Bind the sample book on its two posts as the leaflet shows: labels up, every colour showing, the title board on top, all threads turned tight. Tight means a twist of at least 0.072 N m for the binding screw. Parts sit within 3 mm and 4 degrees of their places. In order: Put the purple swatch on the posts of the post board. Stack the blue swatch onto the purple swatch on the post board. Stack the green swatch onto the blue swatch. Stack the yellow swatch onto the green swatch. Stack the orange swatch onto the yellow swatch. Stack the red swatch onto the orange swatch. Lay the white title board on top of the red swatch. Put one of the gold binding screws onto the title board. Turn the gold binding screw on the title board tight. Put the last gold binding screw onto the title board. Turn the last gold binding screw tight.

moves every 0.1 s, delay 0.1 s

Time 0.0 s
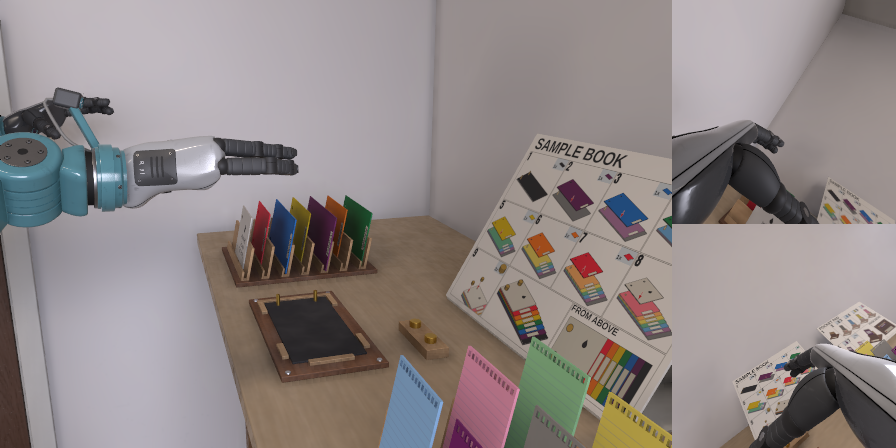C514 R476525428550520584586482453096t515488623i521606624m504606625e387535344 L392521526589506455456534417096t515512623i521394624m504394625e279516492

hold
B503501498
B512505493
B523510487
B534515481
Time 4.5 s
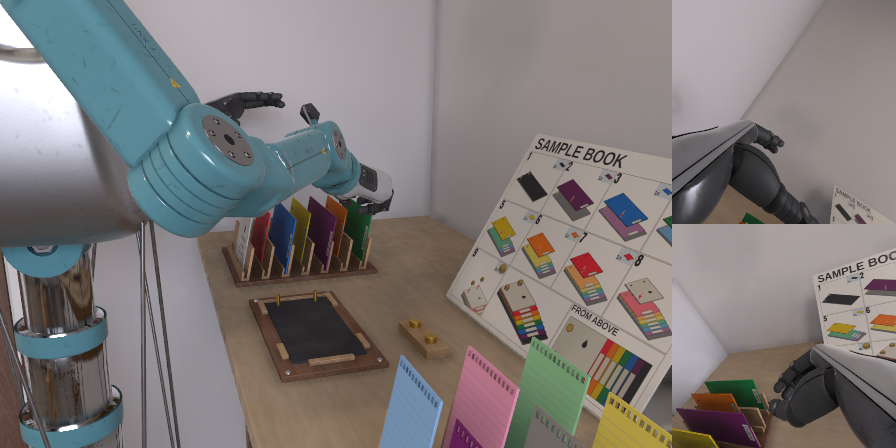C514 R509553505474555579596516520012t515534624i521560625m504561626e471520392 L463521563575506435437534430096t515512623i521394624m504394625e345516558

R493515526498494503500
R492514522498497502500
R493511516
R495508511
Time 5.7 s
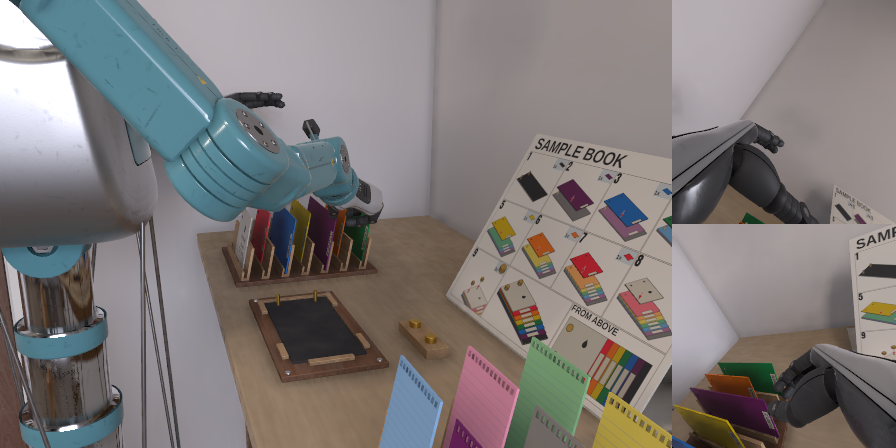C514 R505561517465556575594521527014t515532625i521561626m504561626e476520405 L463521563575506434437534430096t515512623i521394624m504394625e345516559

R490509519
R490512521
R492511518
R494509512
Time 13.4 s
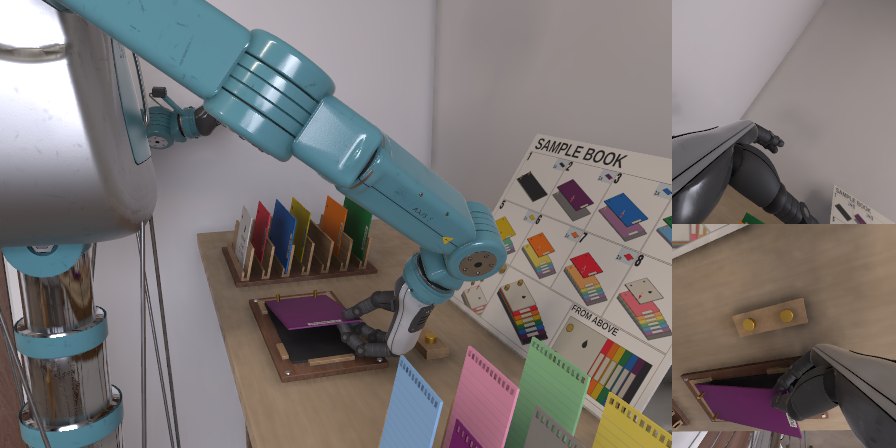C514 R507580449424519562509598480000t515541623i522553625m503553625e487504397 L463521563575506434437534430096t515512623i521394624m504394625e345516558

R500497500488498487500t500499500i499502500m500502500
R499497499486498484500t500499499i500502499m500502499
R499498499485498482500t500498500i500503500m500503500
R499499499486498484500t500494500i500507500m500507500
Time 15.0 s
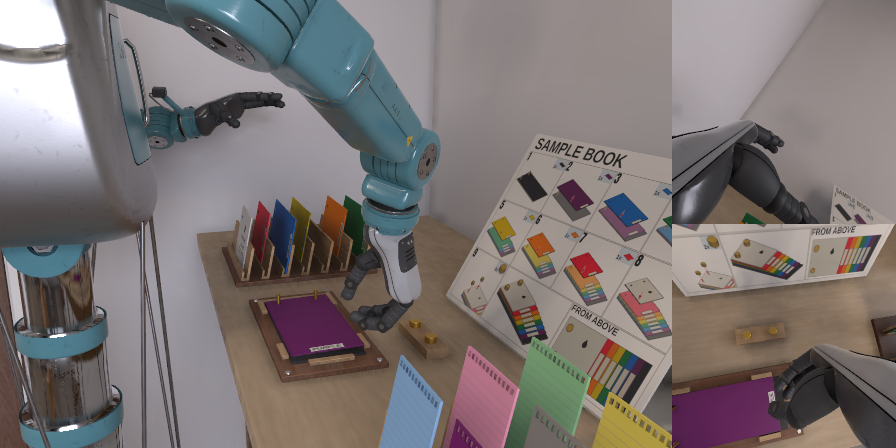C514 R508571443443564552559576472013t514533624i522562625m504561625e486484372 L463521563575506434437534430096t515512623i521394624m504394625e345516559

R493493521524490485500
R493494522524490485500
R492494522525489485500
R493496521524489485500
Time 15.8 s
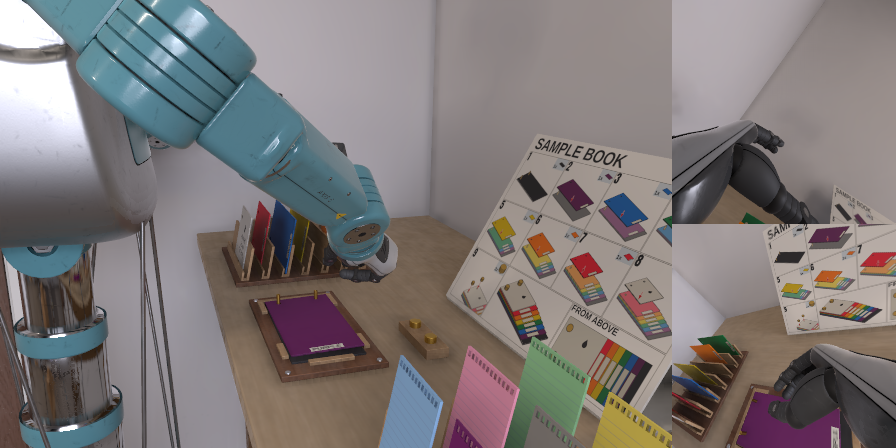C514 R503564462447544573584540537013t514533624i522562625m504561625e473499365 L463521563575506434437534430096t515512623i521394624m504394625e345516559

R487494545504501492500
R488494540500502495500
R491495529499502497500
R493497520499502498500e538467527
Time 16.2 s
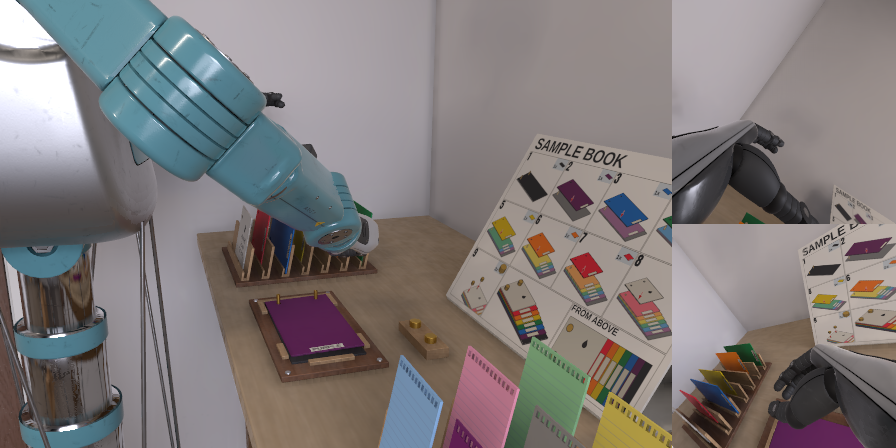C514 R498562478452543576588525541014t514533624i522562625m504561625e476502372 L463521563575506435437534430096t515512623i521394624m504394625e345516559

R495497516498502498500e531471528
R494499517497502499500e524478527
R495499518497502499500e521482529
R491497529496503498500e521483541
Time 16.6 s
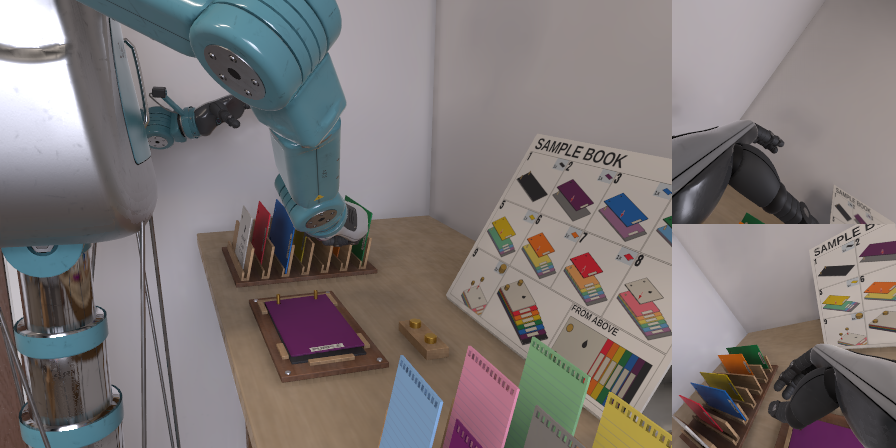C514 R495560487455546577589523538014t514533624i522562625m504561625e490490384 L463521563575506435437534430096t515512623i521394624m504394625e345516558

R487494545495505497500
R483496552494505496500
R483500549494505496500
R487503537496504498500
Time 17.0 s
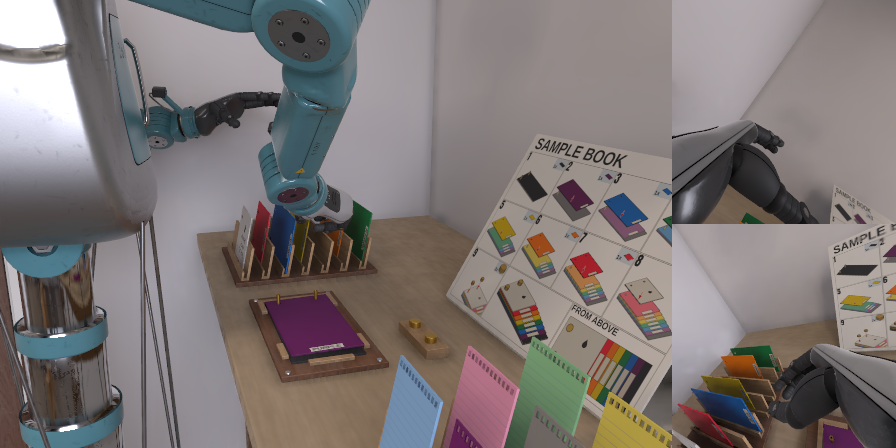C514 R491559503462552576592522531014t514533624i522562625m504561625e498484406 L463521563575506435437534430096t515512623i521394624m504394625e345516558

R492504523498502499500
R495504511
R498502504
hold
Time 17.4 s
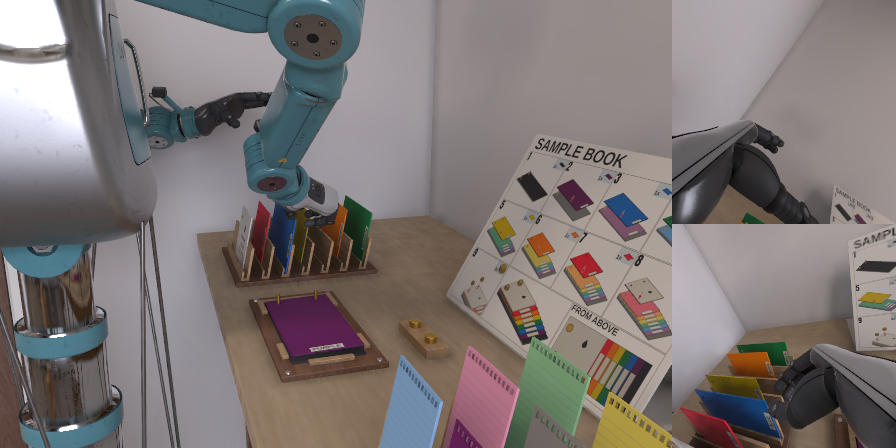C514 R487561514466556575594521527014t514533624i522562625m504561625e498484420 L463521563575506435437534430096t515512623i521394624m504394625e345516558

hold
hold
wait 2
R496506508
R493512516
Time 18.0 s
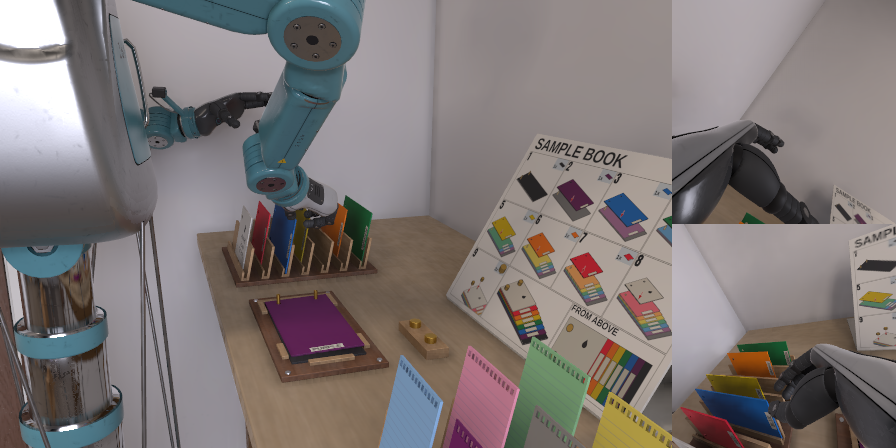C514 R487561515466556575594521527014t514533624i522562625m504561625e498484420 L463521563575506434437534430096t515512623i521394624m504394625e345516559

R492515519e491521513
R493513517e492519511
R494509512e494511511
R496505507e496505509
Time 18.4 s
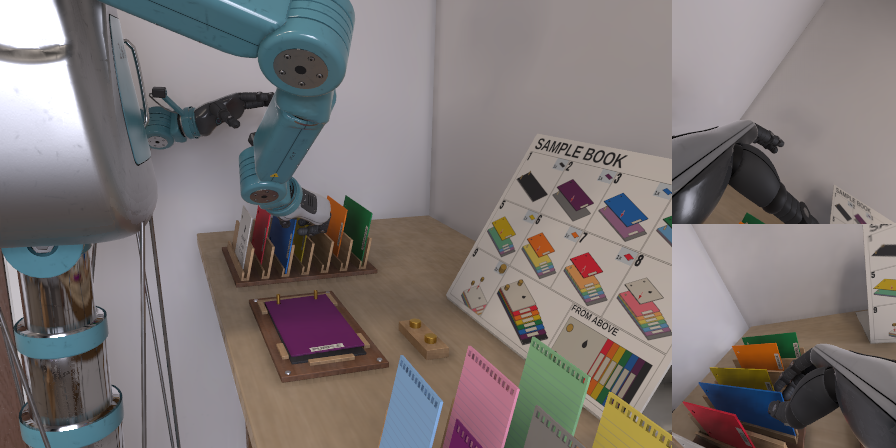C514 R483567522466556575594521527014t514533624i522562625m504561625e495491426 L463521563575506434437534430096t515512623i521394624m504394625e345516559

R498503504e498502505
Re499501502
hold
hold
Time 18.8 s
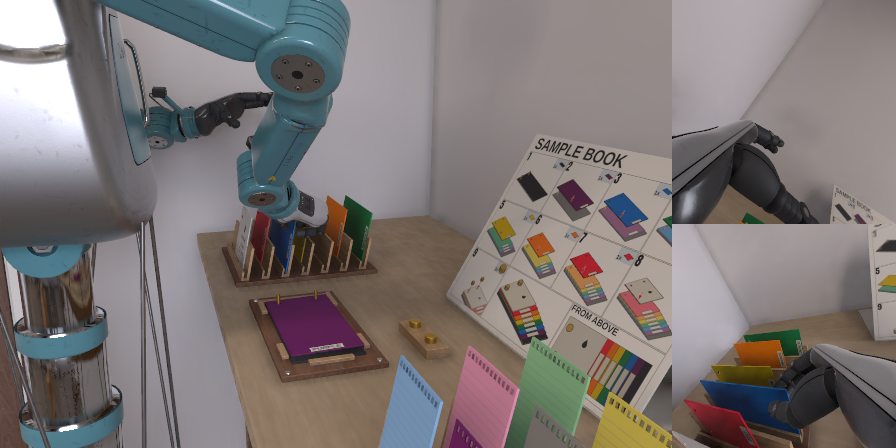C514 R482568524466556575594521527014t514533624i522562625m504561625e494492428 L463521563575506434437534430096t515512623i521394624m504394625e345516559

Rt501501500i500498500m500498500
Rt501503500i500496500m500496500
hold
Rt500503500i500496500m500496500
Rt500503500i500496500m500496500
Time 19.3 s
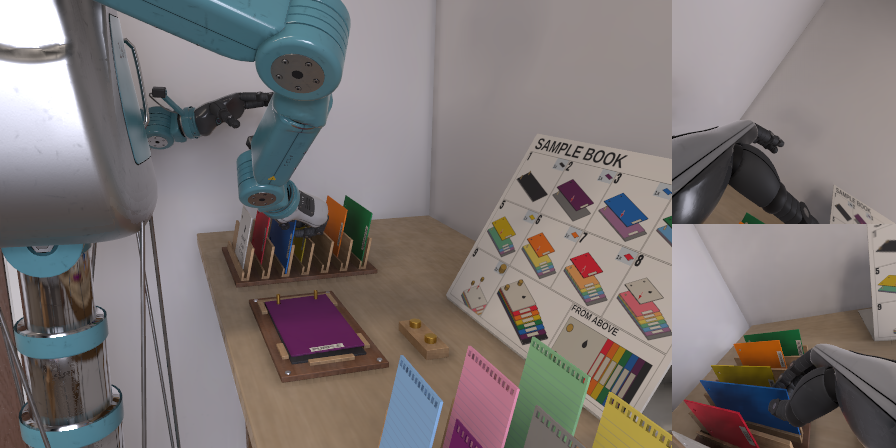C514 R482568524466556575594521527008t515535624i522558625m504558625e494492428 L463521563575506435437534430096t515512623i521394624m504394625e345516558

Ri500495500m500496500
Rt500503500i499495500m500495500
Rt500503501i499495500m500496500
Rt500499500i500499500m501500500
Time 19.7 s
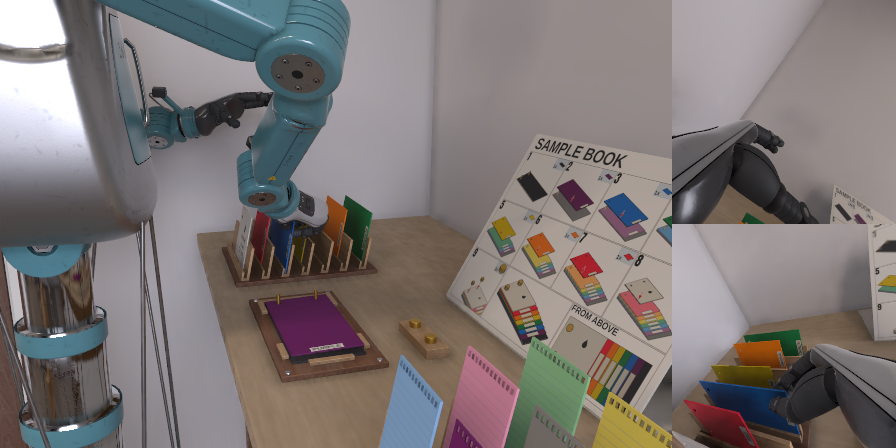C514 R482568524466556575594521527001t515538624i521553626m504553625e494492428 L463521563575506434437534430096t515512623i521394624m504394625e345516558

Rt501514495i499491496m501497498
Rt503528486i499483491m501492495
Rt505536480i498477487m501488493
hold
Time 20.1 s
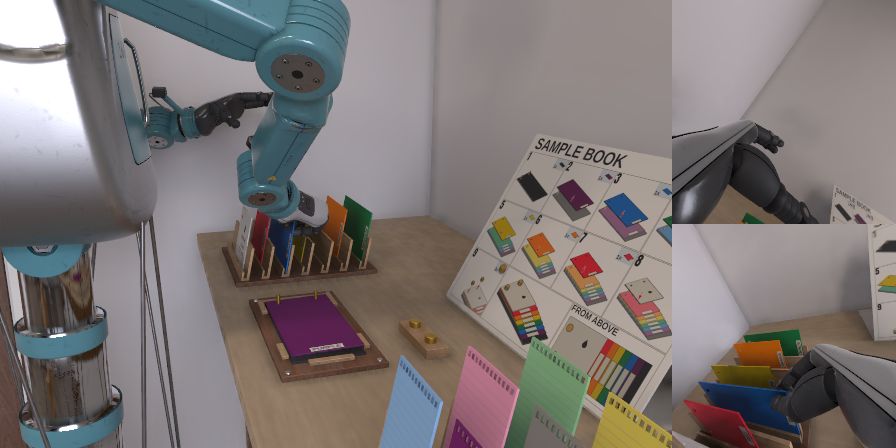C514 R482568524466556575594521527000t514540623i518551625m505552625e494492428 L463521563575506435437534430096t515512623i521394624m504394625e345516558

Ri501476487m500488493
Rm498487493
R501497498i498477487
R502494495e504493497
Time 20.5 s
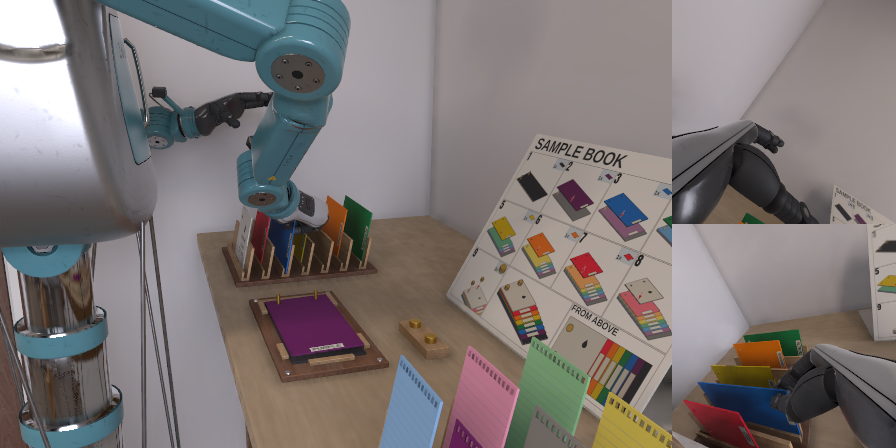C514 R482568524466556575594521527000t516540623i521551625m507552624e494492428 L463521563575506434437534430096t515512623i521394624m504394625e345516558

R506491484e506493482
R510490471e507494466
R515489456e508490453
R518489446e506485445
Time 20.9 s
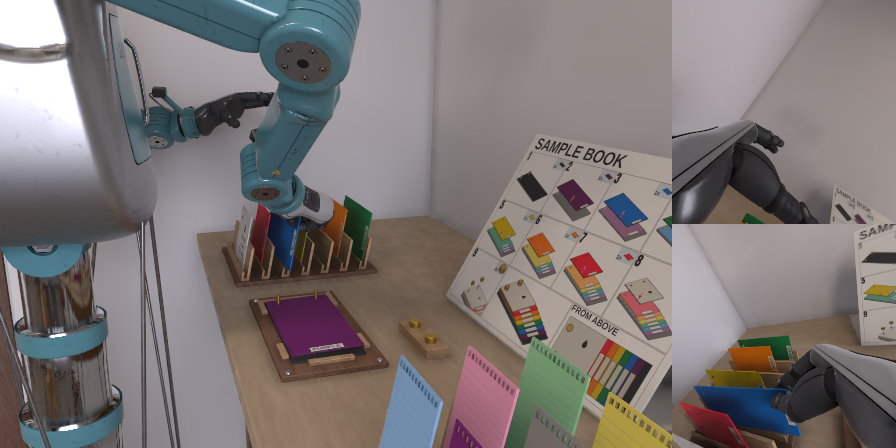C514 R486564515466556575594521527000t516541623i521551625m507552625e496490421 L463521563575506434437534430096t515512623i521394624m504394625e345515559

R519489441
R518490442
R517493446499500504500
R515496453496501509500
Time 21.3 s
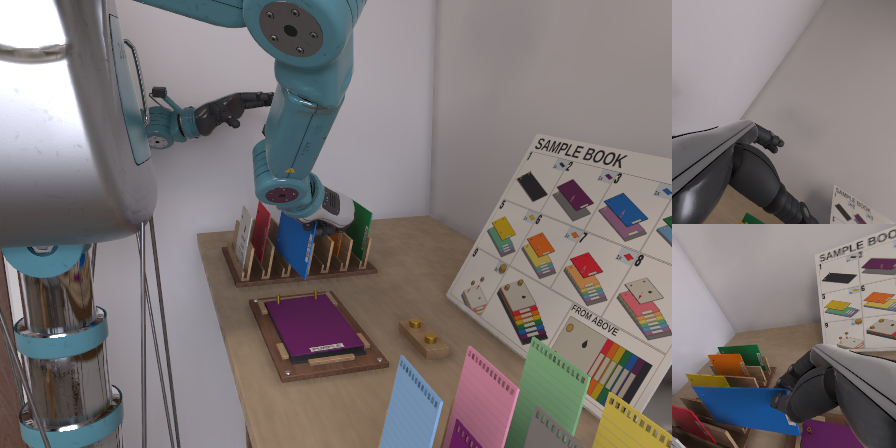C514 R494560490466556575594521527000t516541623i521551625m507552625e497483396 L463521563575506434437534430096t515512623i521394624m504394625e345516559

R512500463492502517500e500470483
R509504472490503523500e506466502
R509507476488504527500e509465515
R509508478487504527500
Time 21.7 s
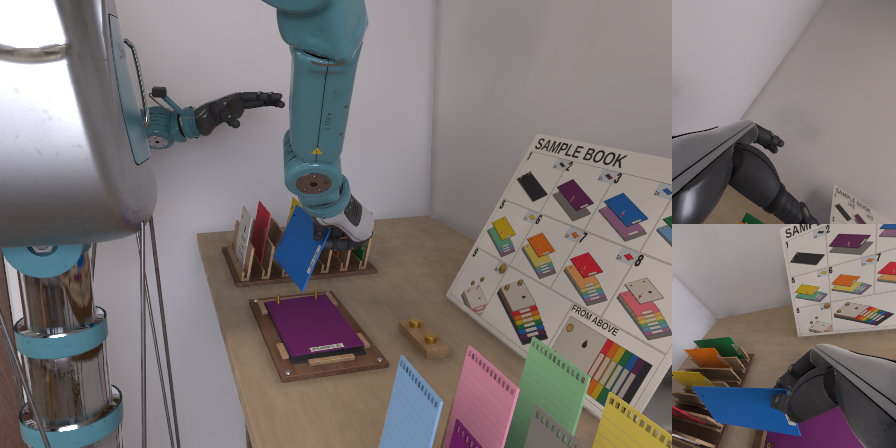C514 R498560475454554570585548520000t516541623i521551625m507552625e496472387 L463521563575506435437534430096t515512623i521394624m504394625e345516558

R507507484490502520500
R504504491495501512500
R501501494496501508500t506534481i497478488m498486492e500500500
R501500494495501507500e499501497
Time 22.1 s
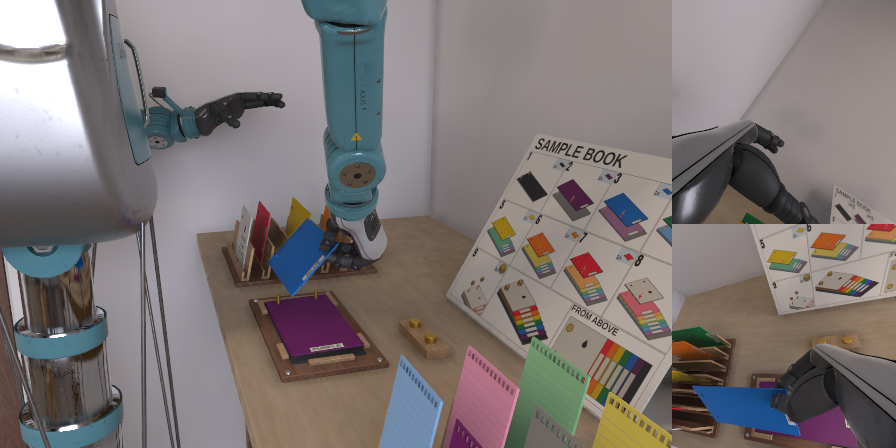C514 R500562469442548566570571510000t516541623i521551625m507552625e498466391 L463521563575506435437534430096t515512623i521394624m504394625e345516558

R503502493494501507500e499503497
R503503493495501508500
R502503493496501508500
R503504490494502513500e497513493
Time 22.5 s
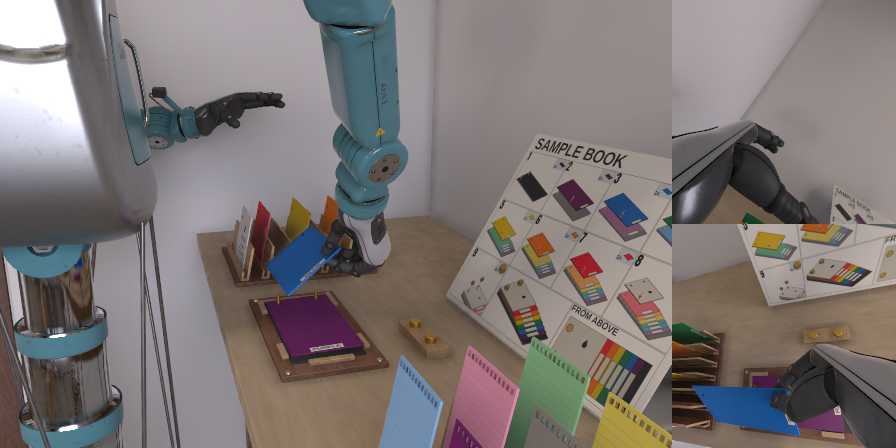C514 R500563465438546563562578503000t516541623i522551625m507552625e497467390 L463521563575506434437534430096t515512623i521394624m504394625e345516559

R505507483490503521500e496522493
R507509477488504526500e496528497
R507508477487504528500e496530504
R505510480488504525500e497530510
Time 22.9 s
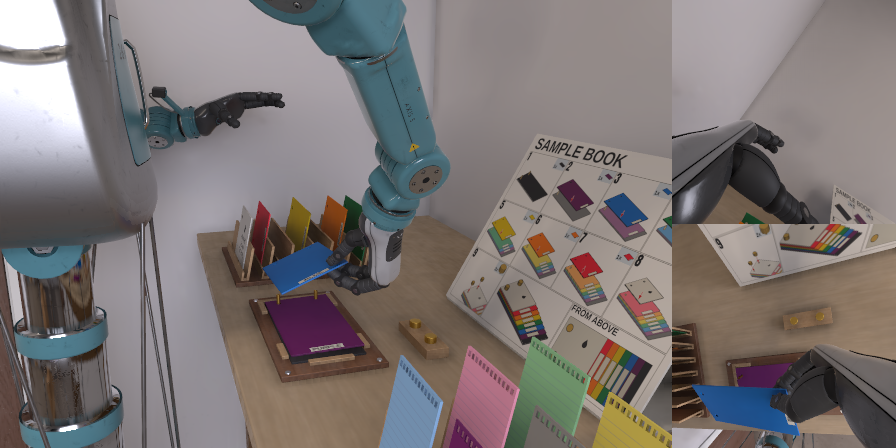C514 R502565458428535561535593488000t516541623i522551625m507552625e496475388 L463521563575506434437534430096t515512623i521394624m504394625e345516559

R503511484491503520500e498527514
R501510489494501512500e498521511
R500508495498500505500e498514506
R500505499e499507503
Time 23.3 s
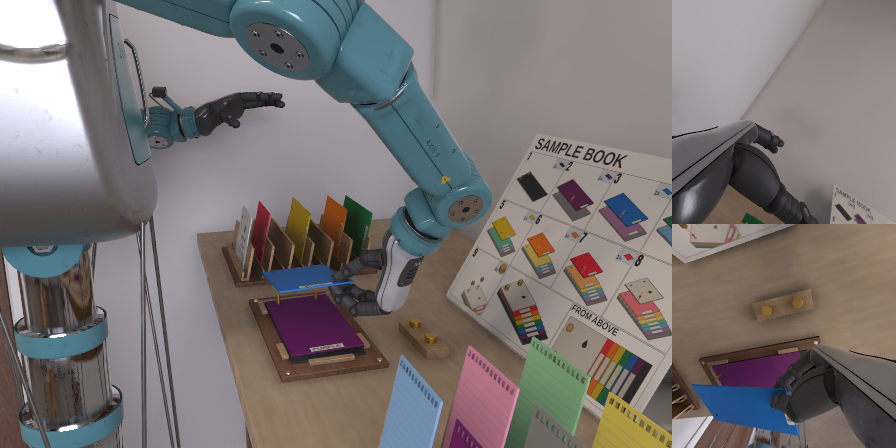C514 R504569452423523560511596476000t516541623i522551625m507552625e495486392 L463521563575506434437534430096t515512623i521394624m504394625e345516559

R500502501500500500500t506534481m498485491e500503501
hold
hold
Rm500487493
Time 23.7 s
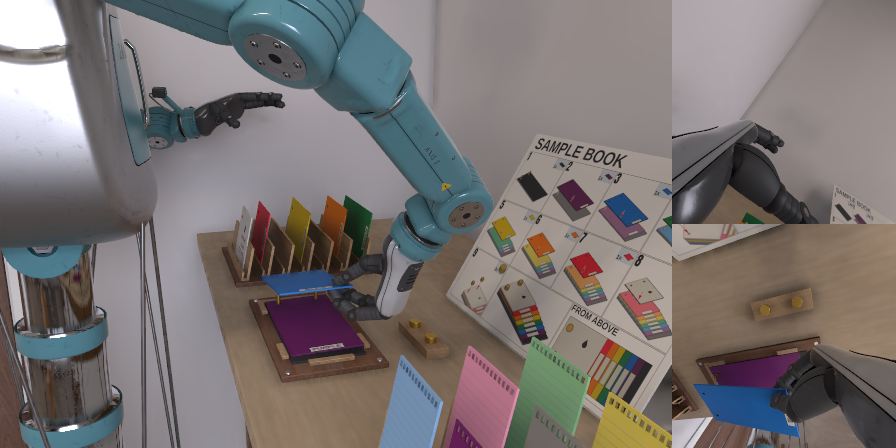C514 R503570452423523560510597476000t516541623i522551625m505552625e494488393 L463521563575506435437534430096t515512623i521394624m504394625e345516559

hold
Rm501490494
Rm503494497
hold
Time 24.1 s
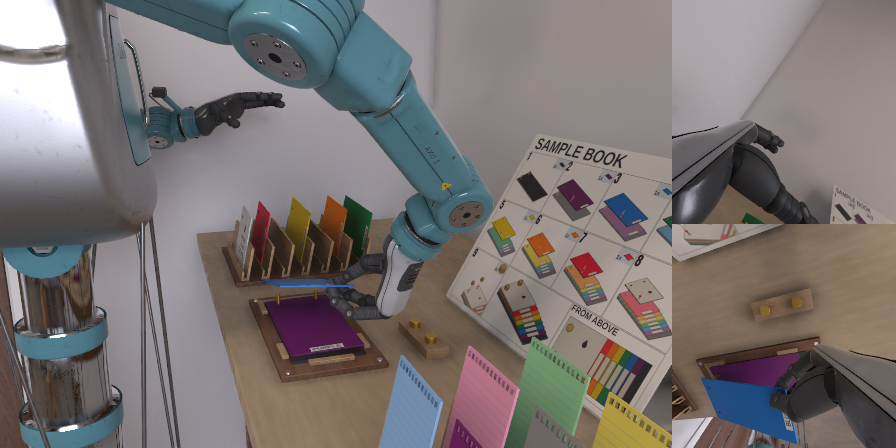C514 R503570452423523560510596476000t517540623i522552625m502550624e494488393 L463521563575506434437534430096t515512623i521394624m504394625e345516559

Rm502492496
Rm501490494
hold
hold
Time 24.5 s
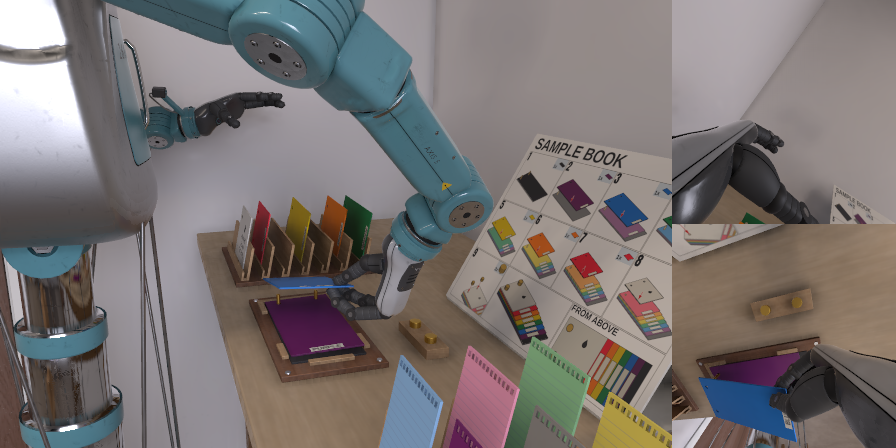C514 R503570452423523560510596476000t518541623i522552625m503551624e494488392 L463521563575506434437534430096t515512623i521394624m504394625e345516559

Rt504534481m502491495e497505497
R500500500500500501500e493511494
Re492515493
Re491515493
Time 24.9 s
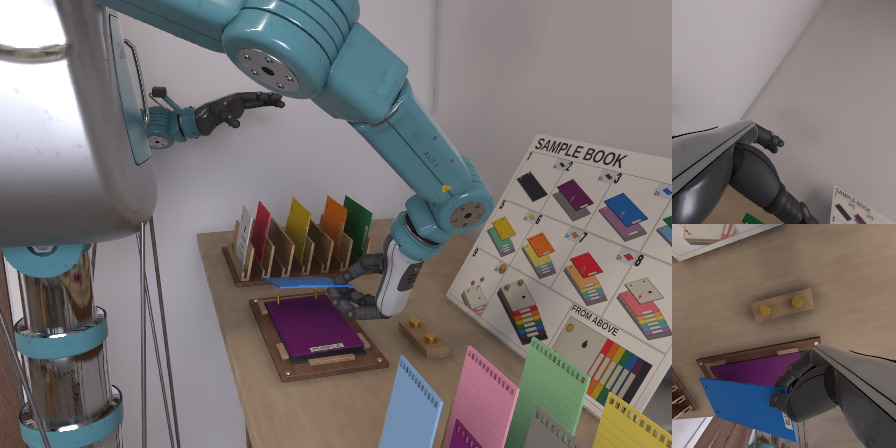C514 R503570452423523560510597476000t518541623i522552625m504551624e493490391 L463521563575506434437534430096t515512623i521394624m504394625e345516559

Re490516493
Re489517494
Rt503533481m501490494e489517496
Re489517498
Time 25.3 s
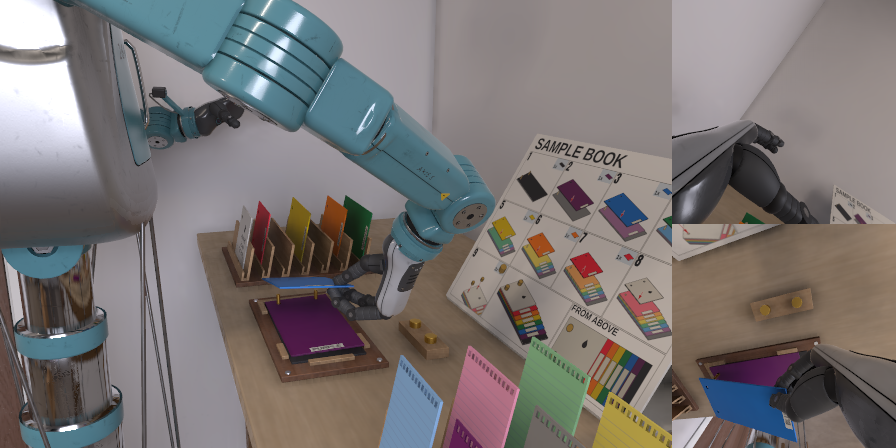C514 R503570452423523560510597476000t518541623i522552625m504551624e489497389 L463521563575506434437534430096t515512623i521394624m504394625e345516559

Re489517499
Re489517500
Re489517502
Re488517503
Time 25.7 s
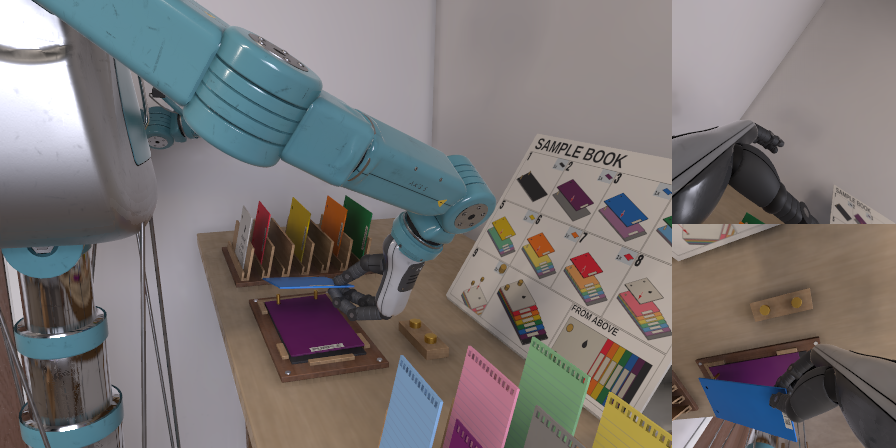C514 R504570452423523560510597476000t518541623i522552625m505551624e485504388 L463521563575506434437534430096t515512623i521394624m504394625e345516559

Re488517504
Re488517506
Re488517508
Re488516509
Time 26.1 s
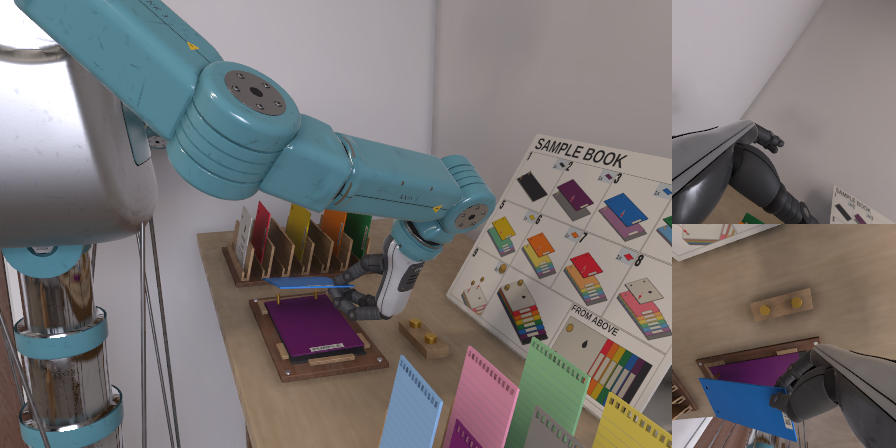C514 R504570452423523560510597476000t518541623i522552625m505551624e480511390 L463521563575506434437534430096t515512623i521394624m504394625e345516559

Rt502533481m500489494e491512507
hold
R500500500
Rm499488493
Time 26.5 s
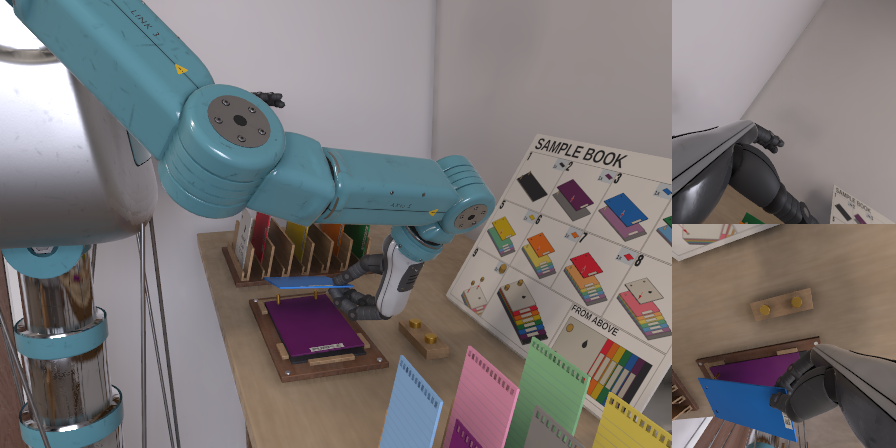C514 R503570452423523560510597476000t517541623i522552625m507551624e477516393 L463521563575506435437534430096t515512623i521394624m504394625e345516559

hold
R500501500t502533481m500489494
R502506500503498497500m503494497
R505513500505496494500m502492496
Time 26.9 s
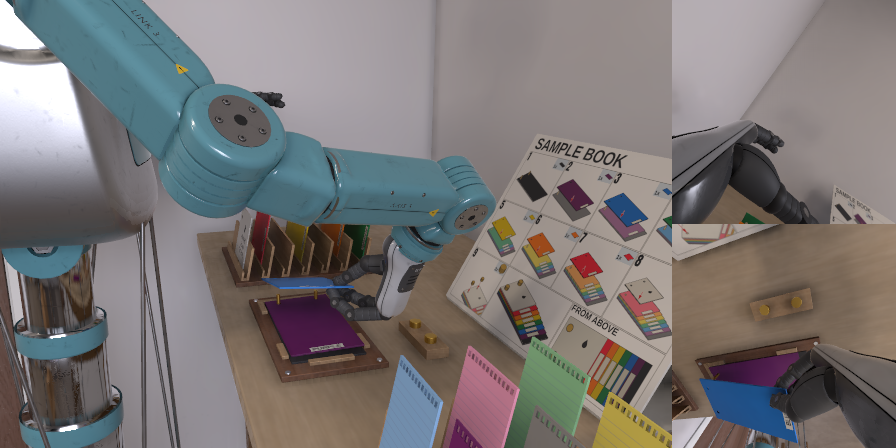C514 R504570452423523560510597476000t517541623i522552625m504551624e477516393 L463521563575506434437534430096t515512623i521394624m504394625e345516559

R504514500504496495500m500489494
R502510500502498498500
R500506500
R500505500
